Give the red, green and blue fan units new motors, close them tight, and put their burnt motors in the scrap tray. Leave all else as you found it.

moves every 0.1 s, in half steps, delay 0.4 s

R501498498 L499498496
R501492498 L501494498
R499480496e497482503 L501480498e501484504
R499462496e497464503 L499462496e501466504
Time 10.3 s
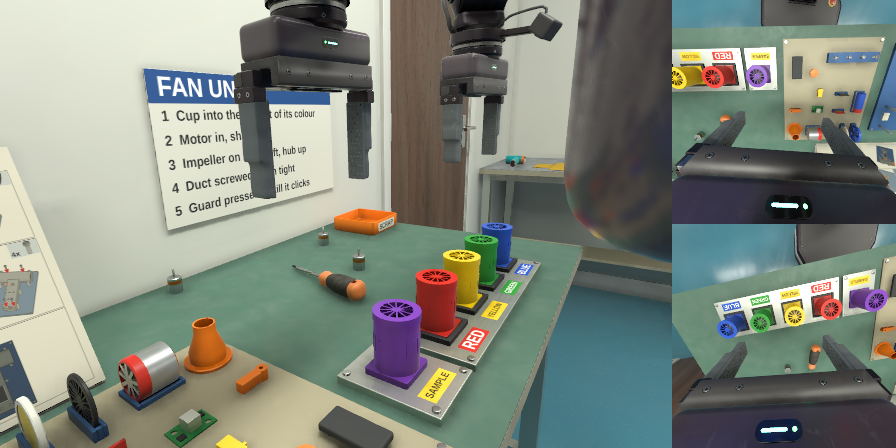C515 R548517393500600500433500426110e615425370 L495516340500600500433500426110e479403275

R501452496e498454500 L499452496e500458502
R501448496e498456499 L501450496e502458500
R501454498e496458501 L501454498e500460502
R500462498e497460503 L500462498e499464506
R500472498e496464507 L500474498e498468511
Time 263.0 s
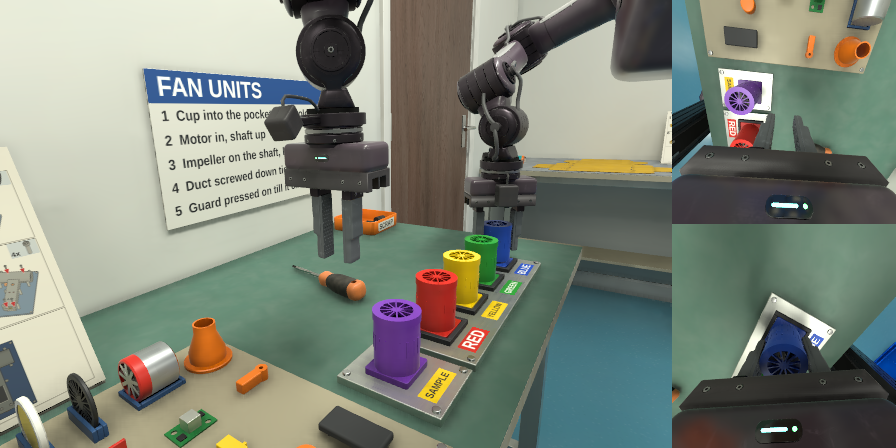C515 R571562424500600500599500486051e603468485 L499540359500600500418500558026e503441292

R504500499498618500500
R502500500498616500500e513514501
R504500499500608500510
R504500499500568500500
R502500500498524500500
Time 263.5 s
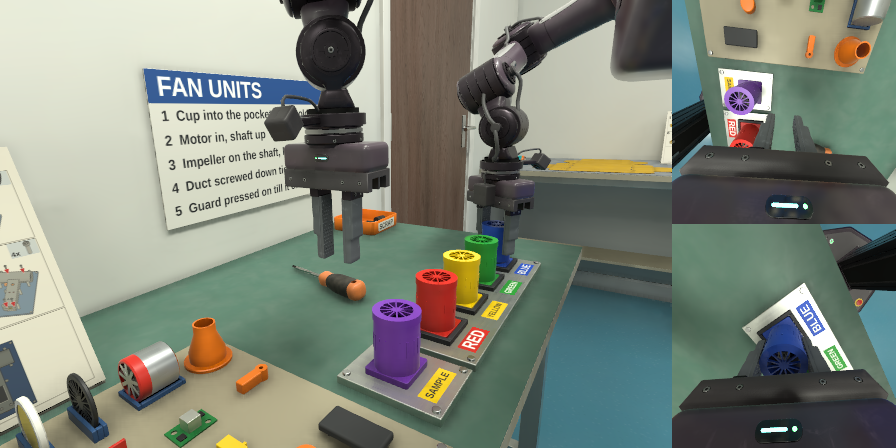C515 R571562424500600501530501405051e602468485 L499541359500600500418500558026e503441292

hold
hold
hold
hold
hold
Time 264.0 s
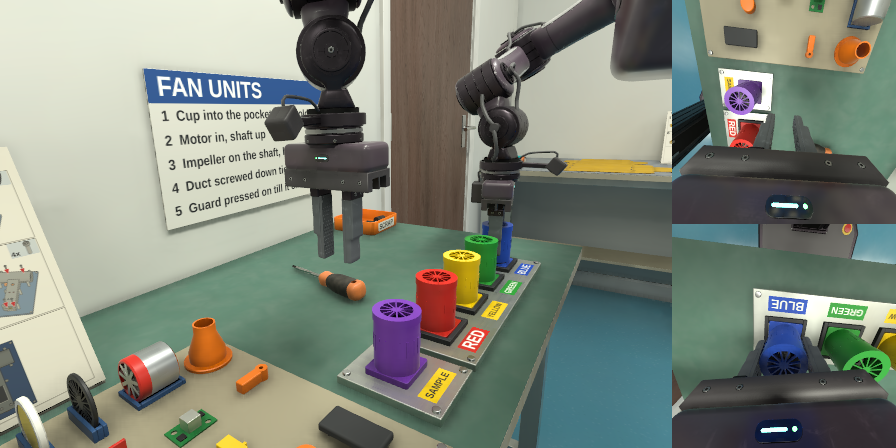C515 R571562424500600500457500410056e605471485 L499540359500600500418500558026e503441292

R502500500500450500500
R502500500500400500500e486480501
R502498500500386500500
R502498500500384502500
R502500500500382502500e484476500
R504500501500382500500
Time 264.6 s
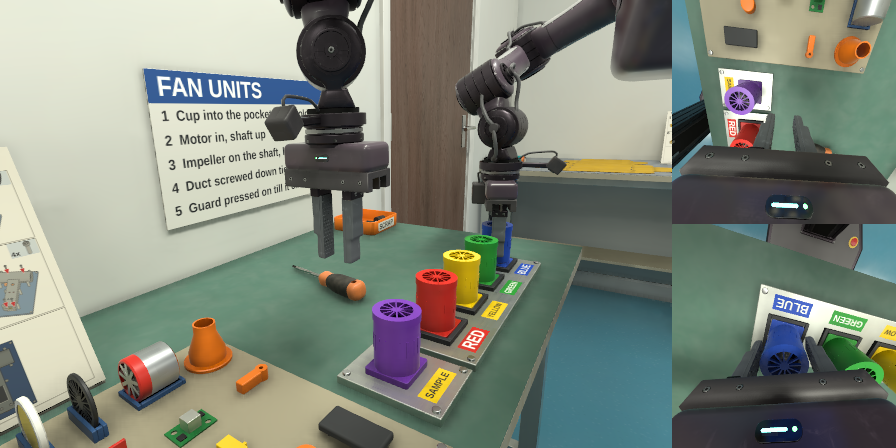C515 R571562424500600500482500402061e604471485 L499540359500600500418500558026e503441292

R504498501500384500500
R502498500500384500500e480472494
R502498500500382500500
R502498500500382500500
R502500500500384500500e482476494
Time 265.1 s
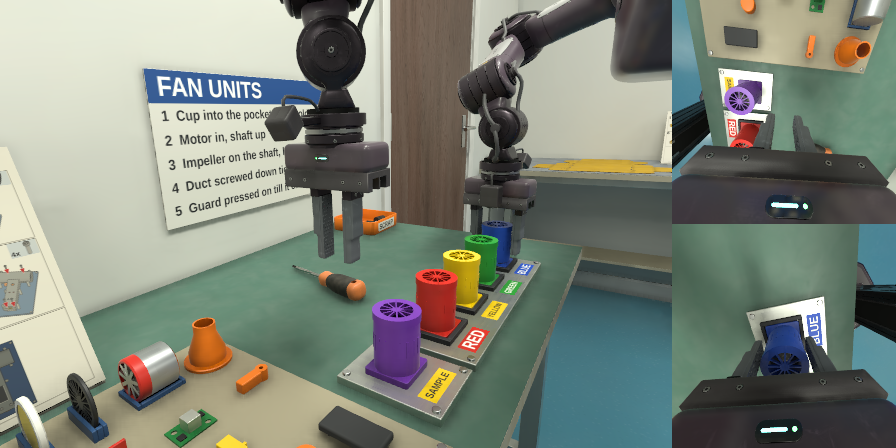C515 R571562424500600500581500441061e600464485 L499540359500600500418500558026e503441292

R502500501500384500500
R502498501500384500500e482472492
R502498500500382500500
R502498500498382500500e483470488
R502500500498384500500
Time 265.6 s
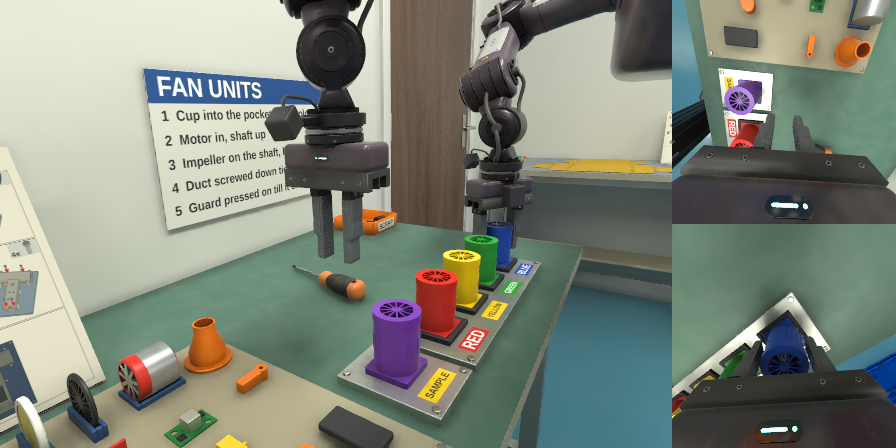C515 R571562424500600500588500547061e595457484 L499540359500600500418500558026e503441292

R502500501500384502500e495490497
R504498499500384500500e503504505
R504498499500384500500e503504503
R502500501500382500500e500500500
R502500501500382500500e499496502
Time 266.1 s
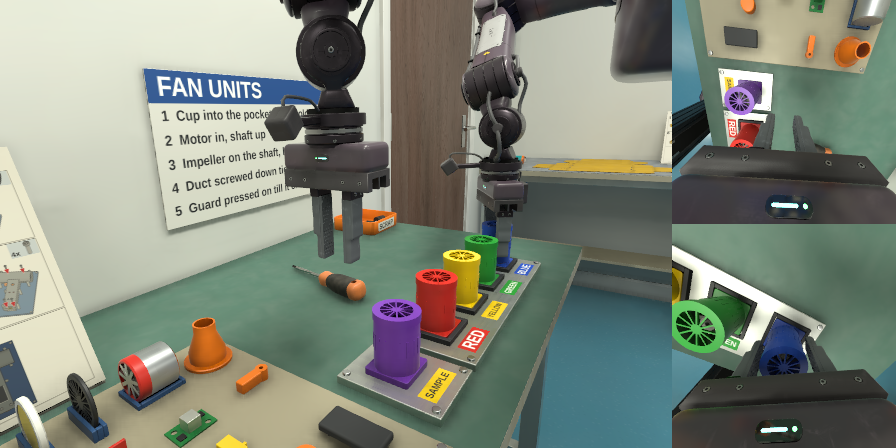C515 R571562424500600500496500600061e590449481 L499540359500600500418500558026e503441292

R502500500500382500500e500500502
R502498500500382500500e498496500
R502498501500384500500
R502500500500384500500
R502500500500390500485
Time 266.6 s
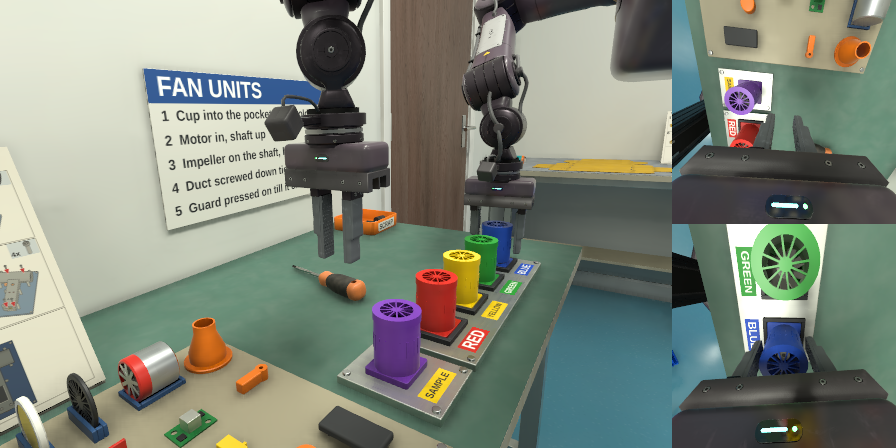C515 R571562424500600500408500540061e590450481 L499540359500600500418500558026e503441292

R502498500500432500500
hold
hold
R504500501500500500500
hold
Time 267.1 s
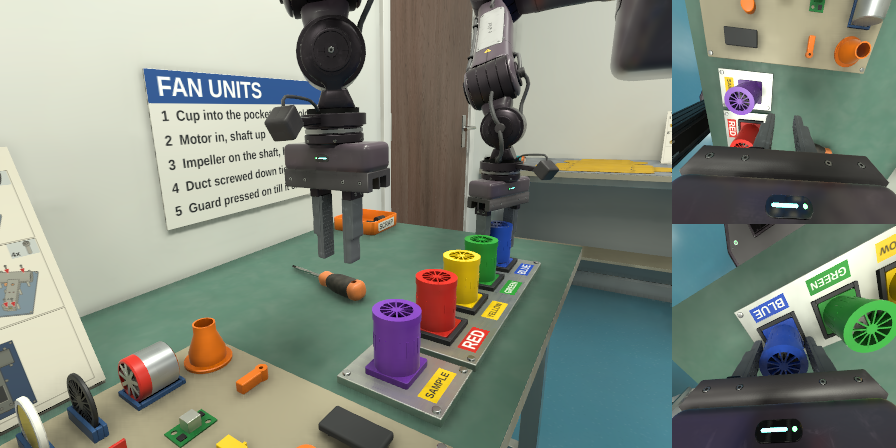C515 R571562424500600500419500441061e587445479 L499541359500600500418500558026e503441293

hold
hold
R502500501500550500500
R502500501500600500500
R502500501500616500500
R502500500500616500500
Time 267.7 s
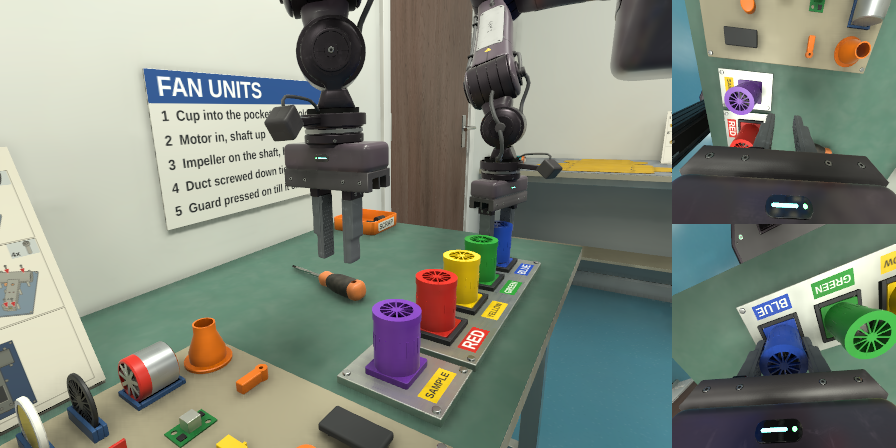C515 R571562424500600500422500438051e586444478 L499540359500600500418500558026e503441293

R502500500500616500500e517526510
R502500500500618500500
R502500500500618502500
R502500500500616502500
R502500500500616500500
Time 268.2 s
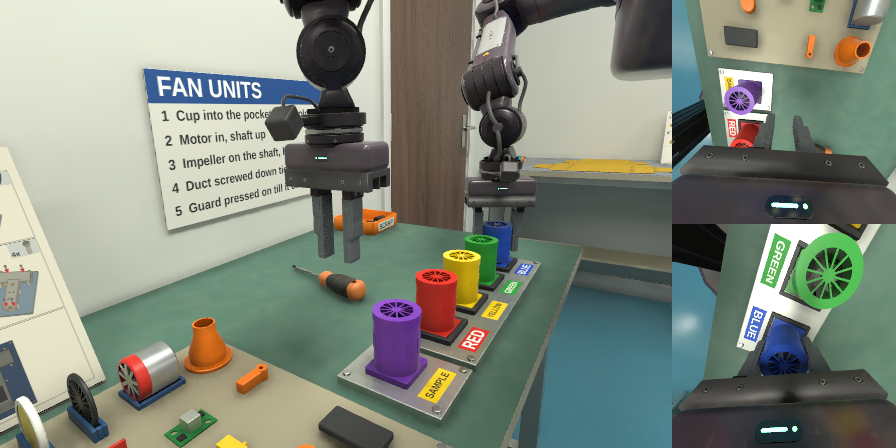C515 R571562424500600500403500525051e591451482 L499540359500600500418500558026e503441292

R502500500500618500500e518526508
R502500500500618502500
R502500500500618502500
R502500500500616500500e515522503
R502500500500616500500
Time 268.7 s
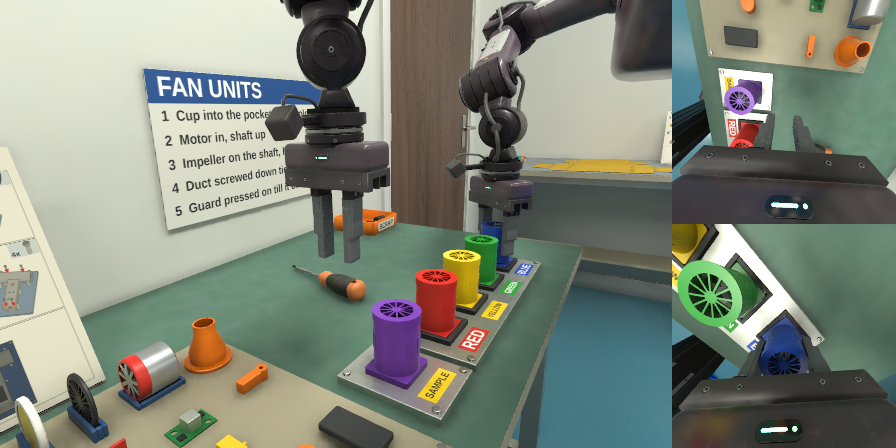C515 R571562424501600500481500598051e596459484 L499540359500600500418500558026e503441292

R502500500500616500500
R502500501500618502500e515518503
R502500501500618502500e506506501
R502500501500616500500e498496500
R502500500500618500500
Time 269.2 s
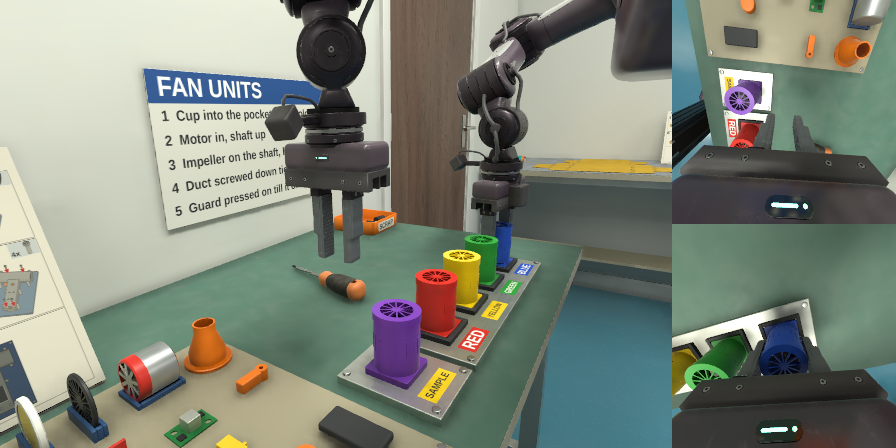C515 R571562424501600500580500560051e601466485 L499540359500600500418500558026e503441292

R502500500500618500500e498498500
R502500501500618500500e498496500
R502500501500616500500e502502500
R502500501500616502500e500498500
R502500501500618502500
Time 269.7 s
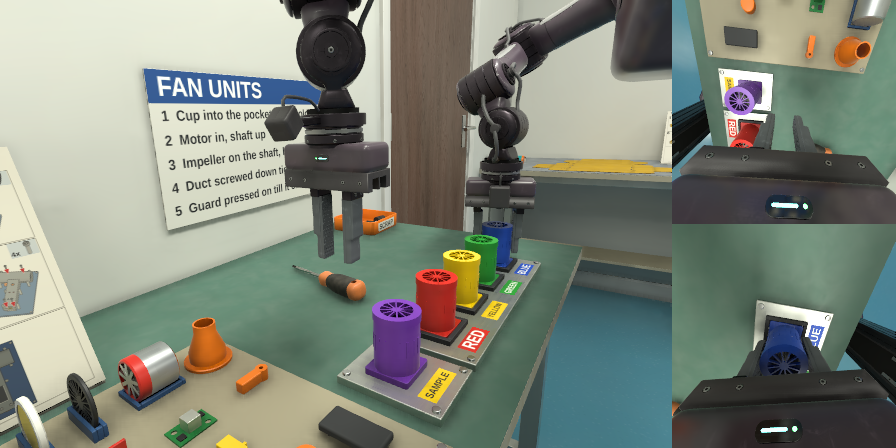C515 R571562424500600500589500454051e603469485 L499541359500600500418500558026e503441292

R502500501500618500500e508512500
R502500501500610500510
R502500501500568500509
hold
hold
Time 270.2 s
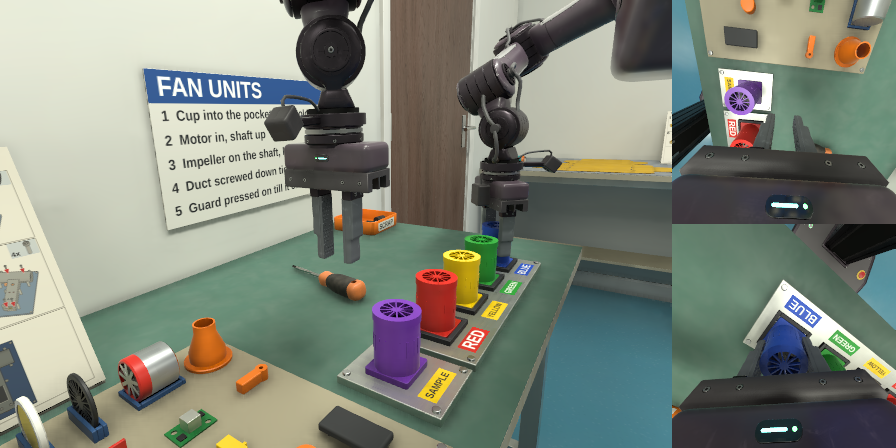C515 R571562424500600500497500400051e603469485 L499541359500600500418500558026e503441292

hold
hold
R502498500500450500500
R502498500500402500500
R502500500500386500500e484478500
R502500500500382502500
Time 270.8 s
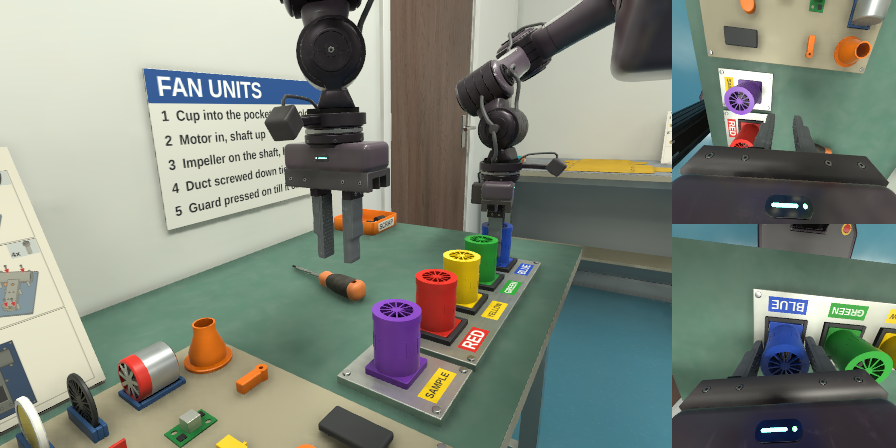C515 R571563424500600500457500410060e605471485 L499540359500600500418500558026e503441292

R502498500500382502500
R502498500500384500500e481474496
R502500500500384500500
R502500500500382500500
R504498499500382500500e483474496
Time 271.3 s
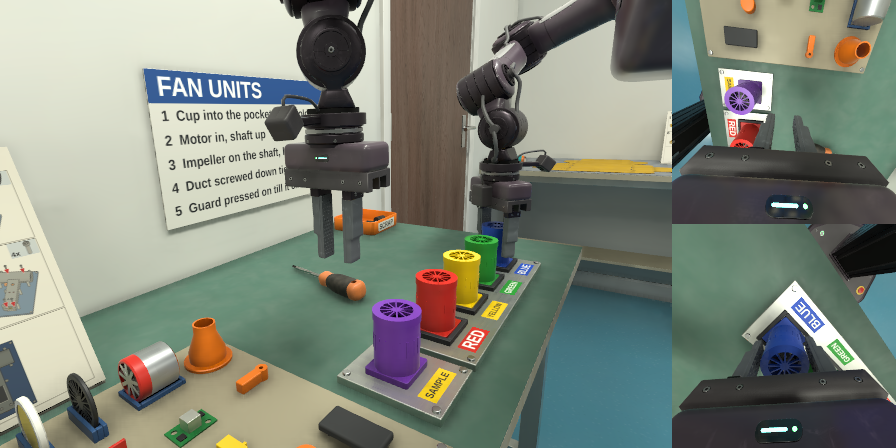C515 R571563424500600500537500407060e602467485 L499540359500600500418500558026e503441292

R502498500500384500500
R502498500500384500500
R502500501500382500500e480470494
R504500501500382500500
R502498500500384500500
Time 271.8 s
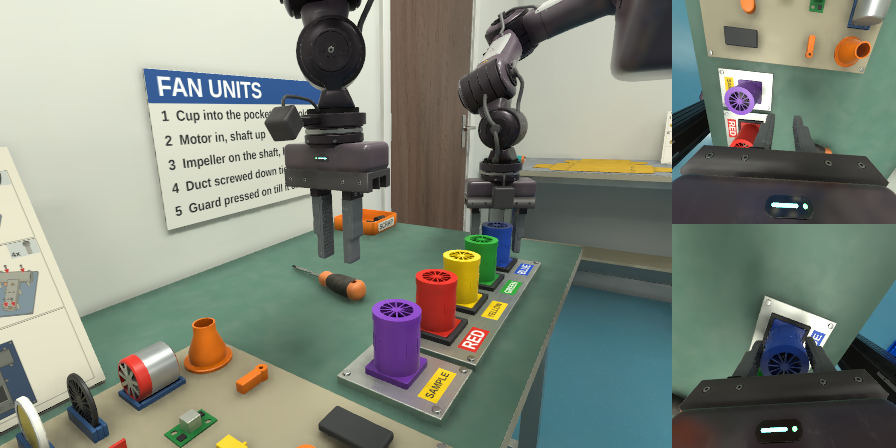C515 R571563424500600500600500493060e597460484 L499540359500600500418500558026e503441292

R502498500500384500500e479470489
R502498500498384500500e491480496
R502500500498384500500
R504500501500384500500e500500502
R502498501500382502500
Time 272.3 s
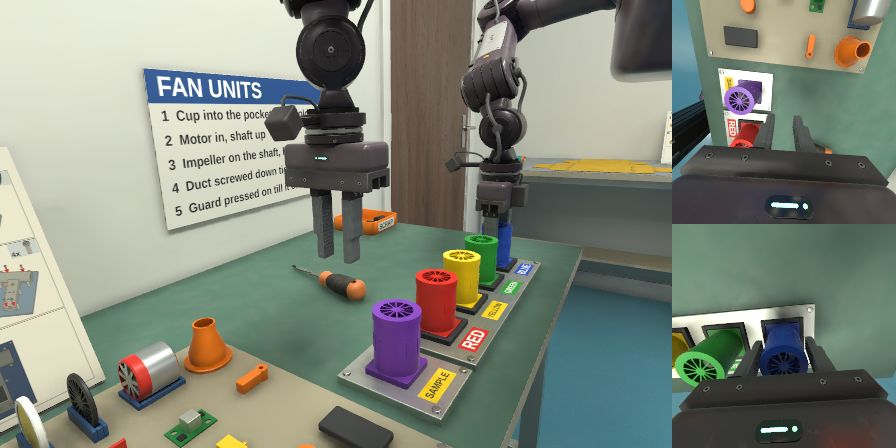C515 R571563424500600500550499587060e592453482 L499540359500600500418500558026e503441292

R502500501500382500500e501500504
R502500500500382500500e502504500
R502500500500384500500e505508503
R502498500500384500500
R502498501500384500500e502500501
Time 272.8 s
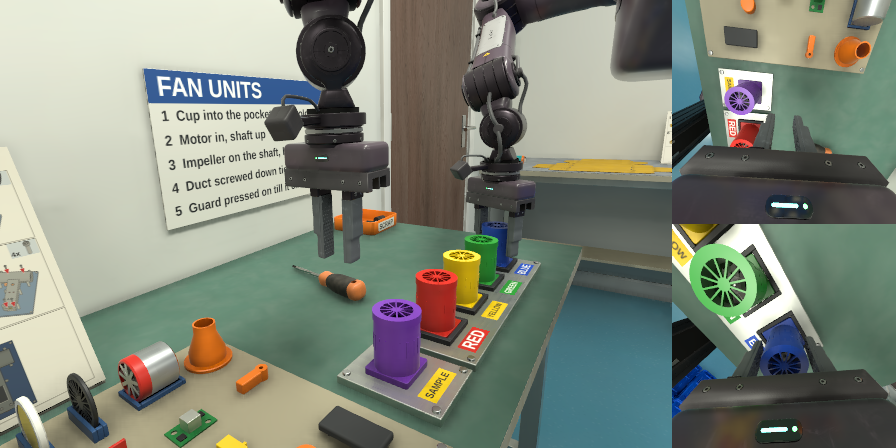C515 R571563424500600500444500583060e590449481 L499540359500600500418500558026e503441292

R502498500500382500500
R502500500500390500486
R502500500500434500500
R504500499500478500500
hold
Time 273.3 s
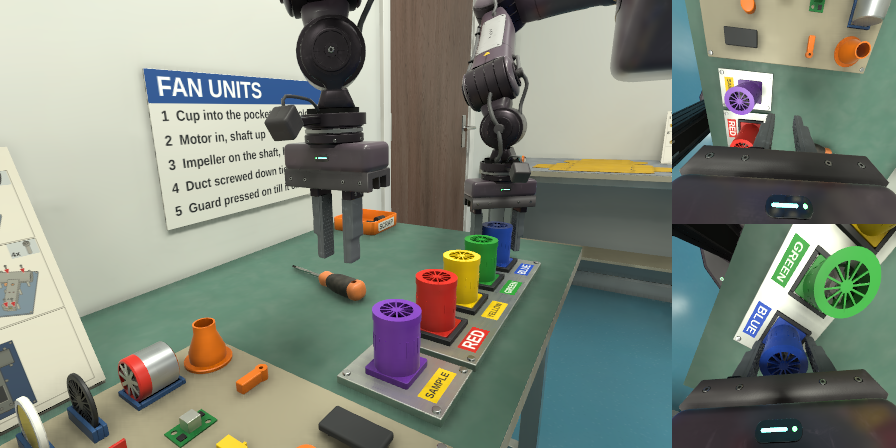C515 R571563424500600500401500485060e590450481 L499540359500600500418500558026e503441292

R502498501
hold
hold
R502498501500500500494
hold
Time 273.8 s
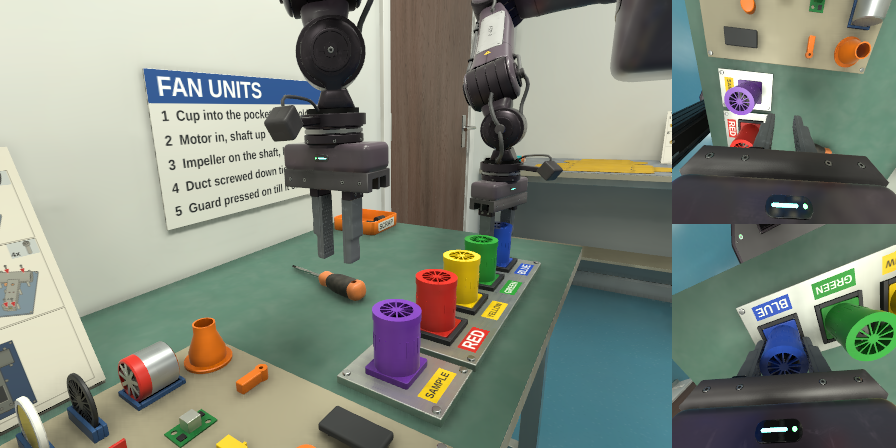C515 R571563424500600501422500437051e588447479 L499541359500600500418500558026e503441292

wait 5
R502498501500550500500
R502498501500600500500
R502500501500616500500
R502500501500616502500
R502500501500616502500
R502500501500618500500
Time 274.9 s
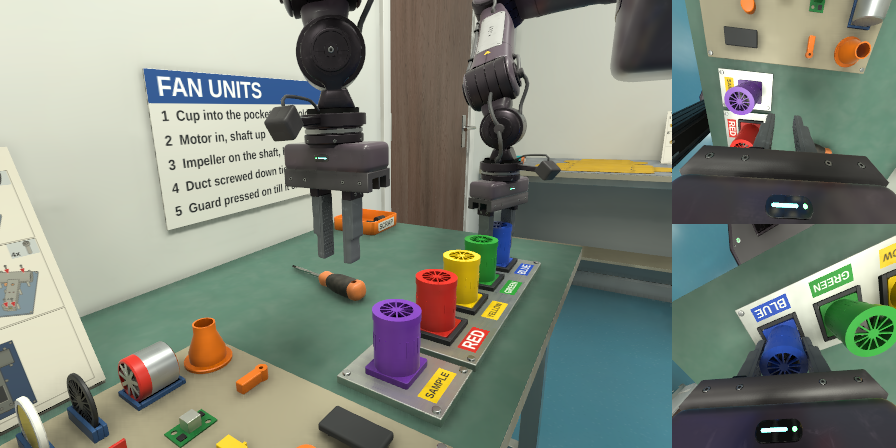C515 R571563424500600500413500450051e589448480 L499541359500600500418500558026e503441292

R502500501500618500500
R502500501500616500500
R502498501500616500500e515520505
R502498500500618500500
R502500500502618500500
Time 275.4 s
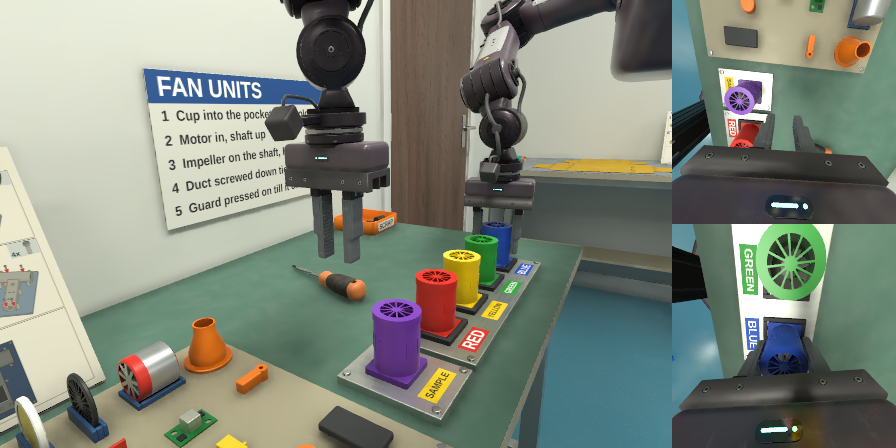C515 R571563424500600500417500556051e596457484 L499540359500600500418500558026e503441292

R502500500502618500500
R502498501500616502500
R502498501500616502500e515516503
R502500501500616500500
R502500501500618500500e498498499
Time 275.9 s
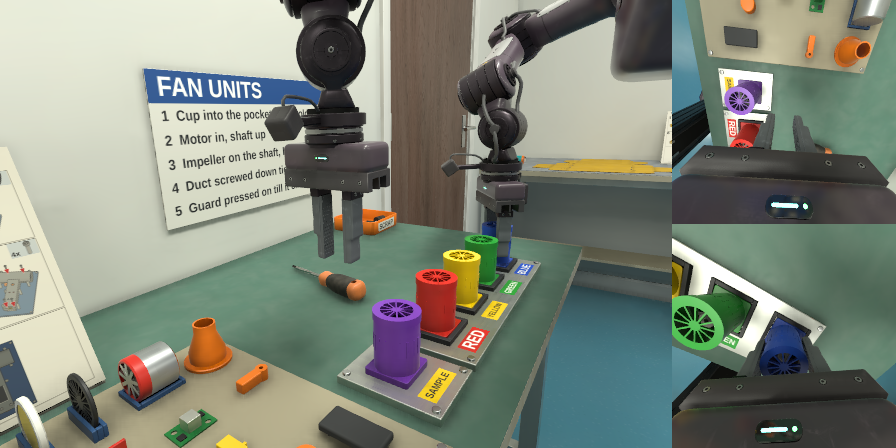C515 R571563424501600500515500599051e600464485 L499540359500600500418500558026e503441292

R502500501500618500500
R502498500500616500500e500504498
R502498500500616500500e493496498
R502498500500618500500
R502498500500618500500e498498499
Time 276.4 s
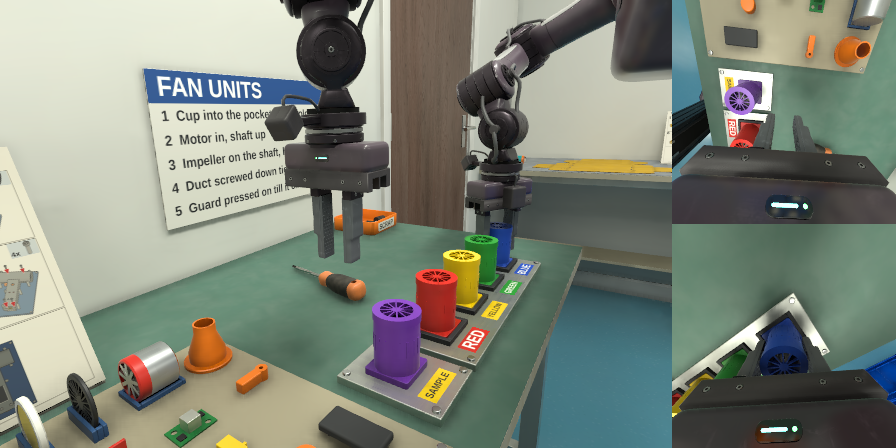C515 R571563424500600500595500530051e604468485 L499540359500600500418500558026e503441292

R502500501500618500500e496494499
R500500502500618500500
R502498501500618500500e498496500
R502498501500616500500
R502498501500608500510
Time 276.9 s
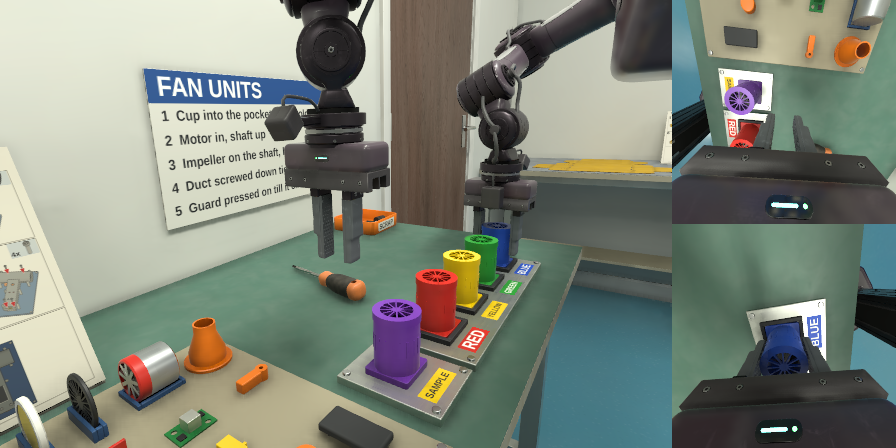C515 R571563424500600500569500427051e603469485 L499540359500600500418500558026e503441292

R502500501500568500509
hold
hold
hold
hold
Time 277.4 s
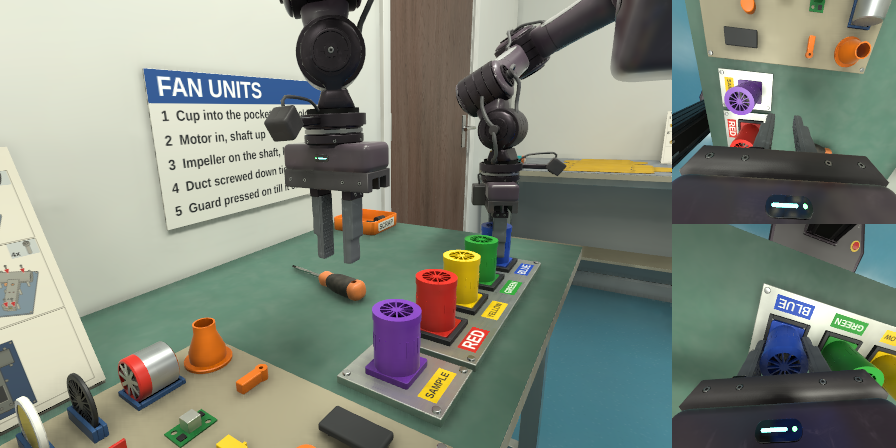C515 R571563424500600500467500406051e605471485 L499541359500600500418500558026e503441292

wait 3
R502498500500502500500
R501500498
R501500498
hold
hold
